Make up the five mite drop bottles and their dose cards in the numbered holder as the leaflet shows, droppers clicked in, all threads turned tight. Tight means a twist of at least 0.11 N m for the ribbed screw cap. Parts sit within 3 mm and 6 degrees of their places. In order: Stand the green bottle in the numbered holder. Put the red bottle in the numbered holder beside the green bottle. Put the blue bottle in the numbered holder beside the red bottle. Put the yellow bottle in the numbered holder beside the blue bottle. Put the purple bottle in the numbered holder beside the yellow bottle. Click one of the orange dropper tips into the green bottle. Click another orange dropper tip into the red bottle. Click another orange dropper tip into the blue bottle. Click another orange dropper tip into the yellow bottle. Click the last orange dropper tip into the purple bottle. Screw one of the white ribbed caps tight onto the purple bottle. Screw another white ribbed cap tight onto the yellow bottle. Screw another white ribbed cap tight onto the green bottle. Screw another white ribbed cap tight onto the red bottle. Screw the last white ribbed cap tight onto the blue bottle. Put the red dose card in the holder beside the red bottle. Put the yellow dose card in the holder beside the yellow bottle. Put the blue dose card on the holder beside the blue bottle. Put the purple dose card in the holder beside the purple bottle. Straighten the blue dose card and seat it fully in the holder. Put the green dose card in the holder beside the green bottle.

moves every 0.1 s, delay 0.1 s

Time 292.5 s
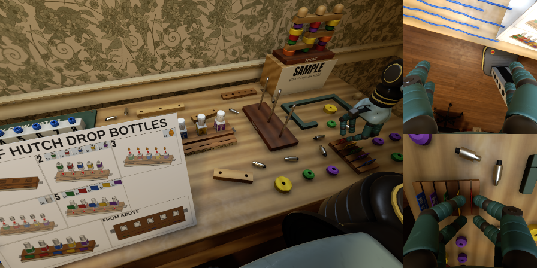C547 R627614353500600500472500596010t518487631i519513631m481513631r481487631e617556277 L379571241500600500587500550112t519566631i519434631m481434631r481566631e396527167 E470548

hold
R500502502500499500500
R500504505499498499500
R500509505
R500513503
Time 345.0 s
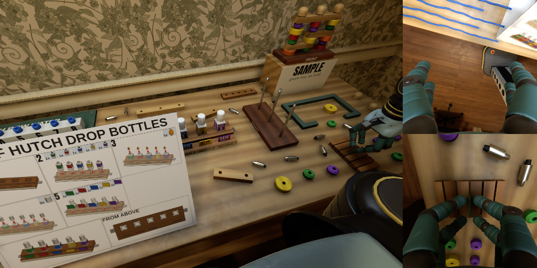C547 R631617343500600500470500595009t518487631i519513631m481513631r481487631e618549268 L379570241500600500587500550112t519566631i519434631m481434631r481566631e396527167 E470548

R500509500
R500506500t500506500i500496500m500495500r500504500
Rt500506500i500496500m500495500r500505500
Ri500496500m500495500
Rt500502499i500499499m500498499r500501499
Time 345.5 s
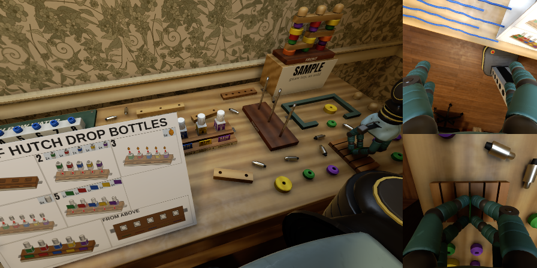C547 R631620343500600500470500595000t518493632i519509631m481508632r481492631e618550269 L379570241500600500587500550112t519566631i519434631m481434631r481566631e397527167 E470548

R499500499500501499500t500504497i500494497m500493497r500505497
Rt500507496i500490495m500490494r500509495
Rm500490495
R500499500500500500500i500491496
Rm500491496
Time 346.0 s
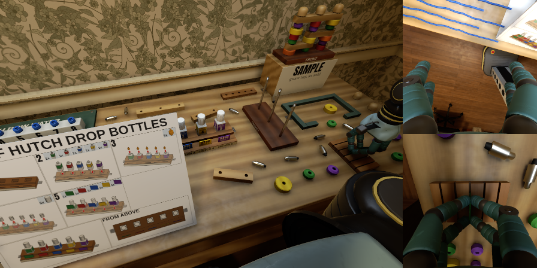C547 R631620343501600500471500596000t518494631i519508630m481507631r481493630e618550269 L379570241500600500587500550112t519566631i519434631m481434631r481566631e396527167 E470548

Rr500508497
R499497499
R495486497
R488473493501501500500
R469465484501503500500e500494475
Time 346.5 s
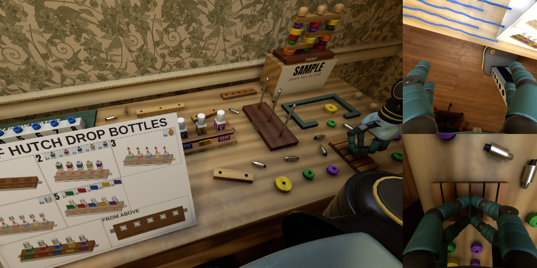C547 R630617342500600500471500596000t518494631i519508630m481507631r481493631e618549268 L379570241500600500587500550112t519566631i519434631m481434631r481566631e396527167 E470548

R449463475501504500500e499493468
R431468469501505501500e498494467
R421473468500505501500e498495471
R415478472500505501500e499497482
R412482477500505501500e500498496
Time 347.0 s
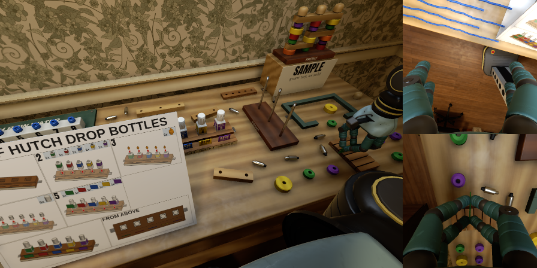C547 R605604333501600502477498597000t518494631i519508630m481507631r481493631e617546257 L379570241500600500587500550112t519566631i519434631m481434631r481566631e397527168 E470548

R410485483500505501500e501500514
R409488489500504502500
R409490496500504502500
R408492503500504502500
R409494510501505502500
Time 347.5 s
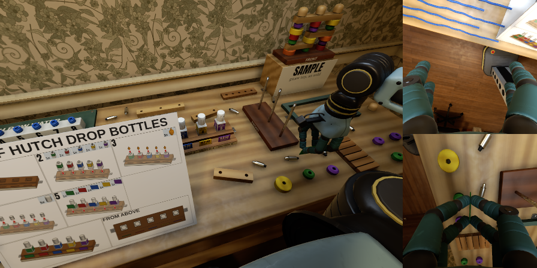C547 R571599330501600503482497598000t518494631i519508630m481507631r481493631e618546269 L379570241500600500587500550112t519566631i519434631m481434631r481566631e397527168 E470548

R409495516501505502500
R410497523501505502500
R412500528501505502500
R421505529501505502500
R432510527502505502500
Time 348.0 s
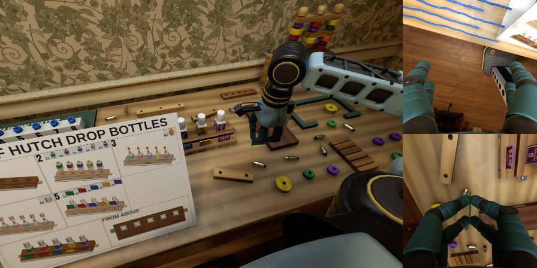C547 R537599339501600504489496599000t518494631i519508630m481507631r481493631e606552304 L379570241500600500587500550112t519566631i519434631m481434631r481566631e397527167 E470548

R454509519
hold
R490502503
hold
hold
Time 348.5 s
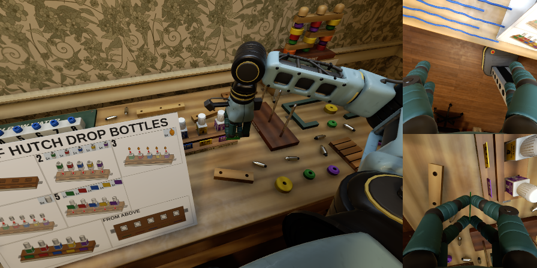C547 R526601344500600505492495600000t518494631i519508630m481507631r481493631e597556314 L379570241500600500587500550112t519566631i519434631m481434631r481566631e397527167 E470548

hold
B500500501
B501500510
B501501527
B502502546
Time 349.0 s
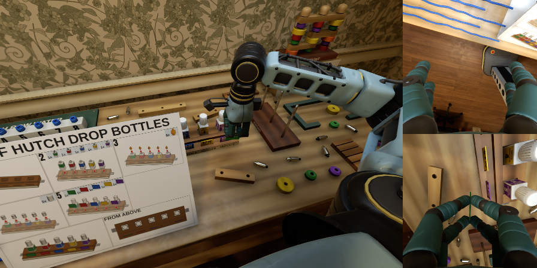C547 R526601344499600506492494600000t518494631i519508630m481507631r481493631e597556314 L379570241500600500587500550112t519566631i519434631m481434631r481566631e396527167 E470548

B503503558
B503504563
B503504560
B502503550
B501501534
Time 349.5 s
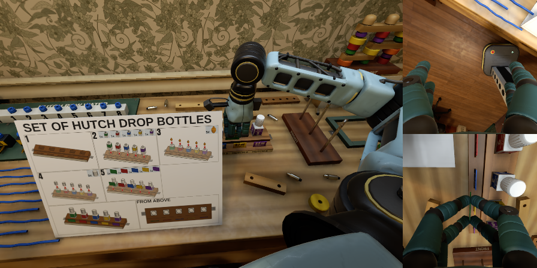C547 R526601344500600506492494600000t518494631i519508630m481507631r481493631e598556314 L379570241500600500587500550112t519566631i519434631m481434631r481566631e397527167 E470548

R502500500500500500500
hold
hold
hold
hold
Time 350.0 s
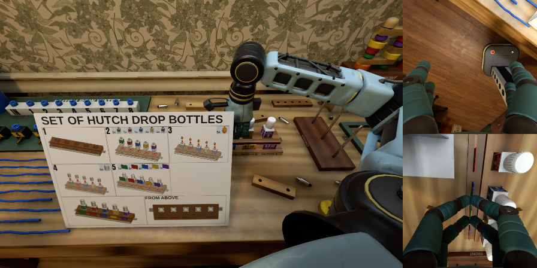C547 R526601344500600505492495600000t518494631i519508630m481507631r481493631e597556314 L379570241500600500587500550112t519566631i519434631m481434631r481566631e397527167 E470548

hold
hold
hold
R480496499500501500500
R457494499501503500500
R432501499501504500500
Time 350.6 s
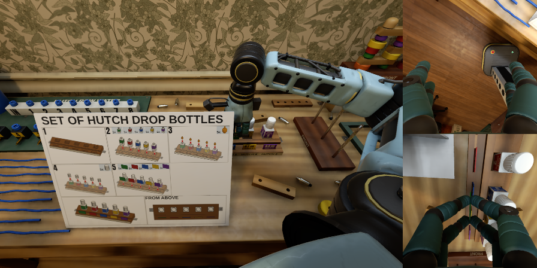C547 R523601344500600505493495600000t518494631i519508630m481507631r481493631e593557318 L379570241500600500587500550112t519566631i519434631m481434631r481566631e397527167 E470548

R417514498501505500500
R419529497501505501500
R431537496501505501500
R455530497502503501500
R476518498
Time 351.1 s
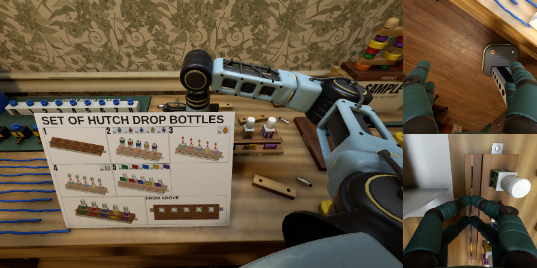C547 R495608344501600506499494600000t518494631i519508630m481507631r481493631e569565329 L379570240500600500587500550112t519566631i519434631m481434631r481566631e398527167 E470548

hold
hold
hold
hold
R501500499
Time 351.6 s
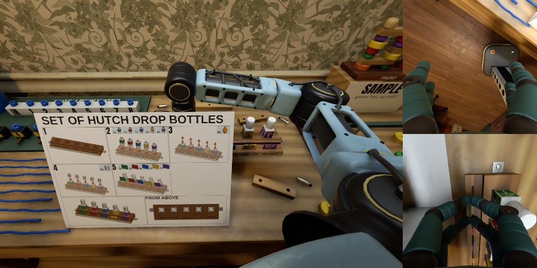C547 R491611344500600507500493600000t518494631i519508630m481507631r481493631e566566330 L379570241500600500587500550112t519566631i519434631m481434631r481566631e397527167 E470548

hold
R500503501500499500500
R499510504499497500500e497499501
R498514506499496500500
R499513505
R500511502
R501509500
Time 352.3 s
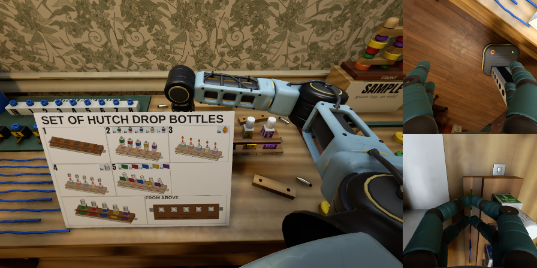C547 R490615346500600506496494600000t518494631i519508630m481507631r481493631e566566330 L379570241500600500587500550112t519566631i519434631m481434631r481566631e397527167 E470548

R501509500
R501510502
R501509502
R501507502
hold
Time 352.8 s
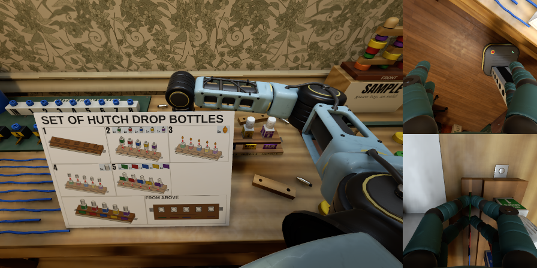C547 R490619346500600506496494600000t518494631i519508630m481507631r481493631e565567330 L379570241500600500587500550112t519566631i519434631m481434631r481566631e397527167 E470548

hold
hold
Rt500503499i500495498m500496498r500505498
Rt500499500i500499500m500500501r500499500
Rt500498500i500502500m500502500r500498500
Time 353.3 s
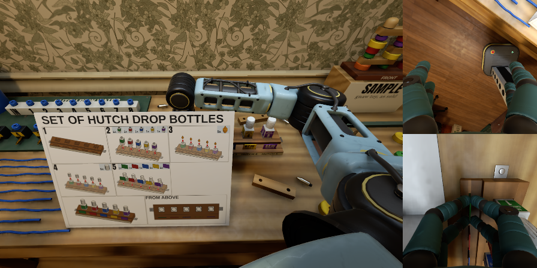C547 R490619347500600506496494600000t518494631i519508631m481507631r481492631e566567330 L379570241500600500587500550112t519566631i519434631m481434631r481566631e397527167 E470548

Rt500496500i500504500m500504500r500496500
hold
Rt500497500r500498500
Rt500498500i500501500
hold
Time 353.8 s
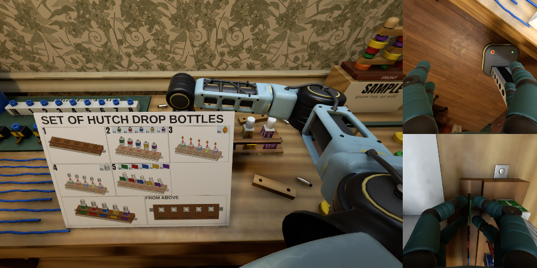C547 R490619346500600506496494600007t518489631i519512631m481511631r481489631e566567330 L379570241500600500587500550112t519566631i519434631m481434631r481566631e397527167 E470548

hold
Rm500501500
Rr500499500
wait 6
R502486499
R502470499
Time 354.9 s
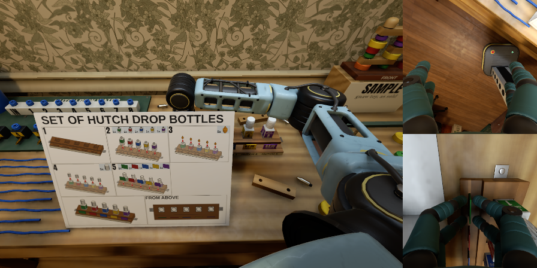C547 R490619346500600506496494600007t518488631i519512631m481512631r481488631e566567330 L379570241500600500587500550112t519566631i519434631m481434631r481566631e397527167 E470548

R503451498
R504441498
R504452498
hold
R502488499
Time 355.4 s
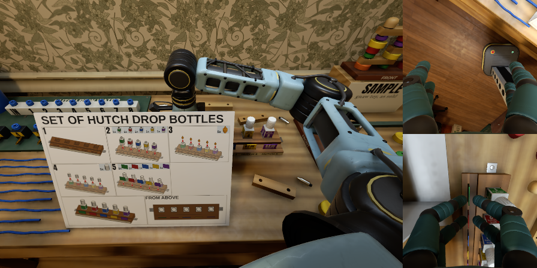C547 R491602346500600507496493600007t518488631i519512631m481512631r481488631e566561331 L379570241500600500587500550112t519566631i519434631m481434631r481566631e397527167 E470548

hold
hold
hold
R503481499
R504463498t500493500i500506500m500506500r500494500e498482502
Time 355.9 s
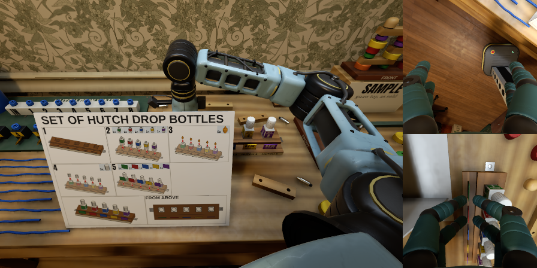C547 R491600346500600506496494600007t518488631i519512631m481512631r481488631e565561331 L379570241500600500587500550112t519566631i519434631m481434631r481566631e397527167 E470548

R508448497499500500500t500482500i500518500m500518500r500482500e502470502
R512442495t500475500i500525500m500525500r500475500e506459499
R518440494e511455496
R523440492498500500500r500488500e516453492
R528442490e520458489
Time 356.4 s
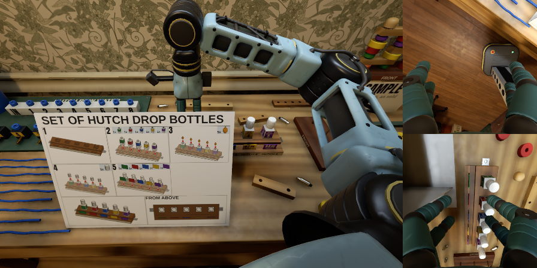C547 R496579344500600506496494600056t518463631i519536631m481536631r481464631e568547330 L379570240500600500587500550112t519566631i519434631m481434631r481566631e397527167 E470548

R533445489498500500500e524460485
R537449487498500500500e527467483
R541452486498500500500e529471480
R545457484497500500500e531481480
R549462483e532489480
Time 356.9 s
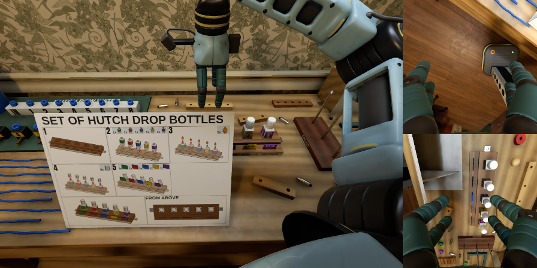C547 R509559340499600504496496600059t518462631i519538631m481538631r481462631e579534323 L379570241500600500587500550112t519566631i519434631m481434631r481566631e397527167 E470548

R550474483497500499500e534495479
R547486484497500499500e534497477
R534495488497500499500
hold
hold
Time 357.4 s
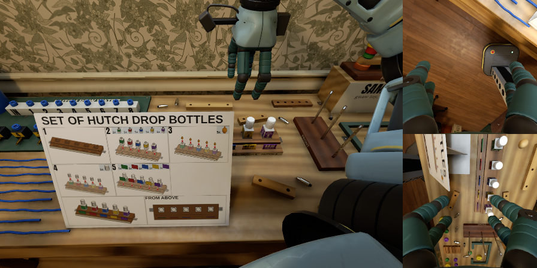C547 R525553334499600501496499600059t518462631i519538631m481538631r481462631e590533316 L379570241500600500587500550112t519566631i519434631m481434631r481566631e397527167 E470548

hold
R501500499
hold
hold
hold
hold
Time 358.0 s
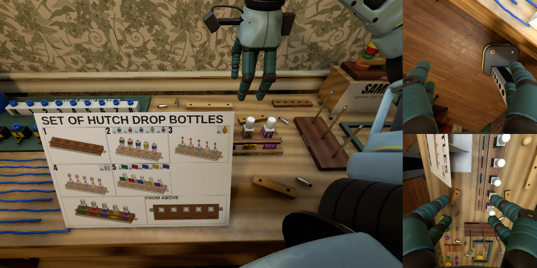C547 R525553334500600500496500600059t518462631i519538631m481538631r481462631e590533316 L379570241500600500587500550112t519566631i519434631m481434631r481566631e397527167 E470548

hold
hold
hold
hold
hold
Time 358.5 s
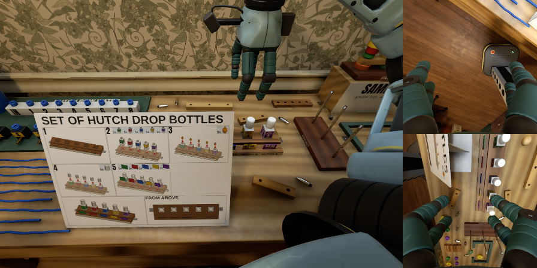C547 R525553334500600500496500600059t518462631i519538631m481538631r481462631e591533316 L379570241500600500587500550112t519566631i519434631m481434631r481566631e397527167 E470548

R501499499
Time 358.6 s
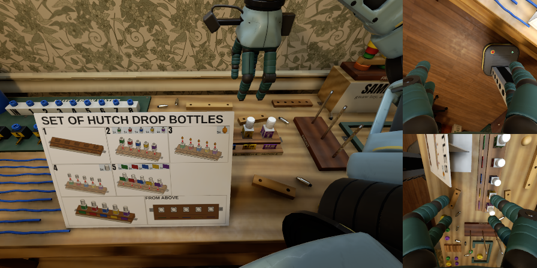C547 R525553334500600500496500600059t518462631i519538631m481538631r481462631e591533316 L379570241500600500587500550112t519566631i519434631m481434631r481566631e397527167 E470548

done
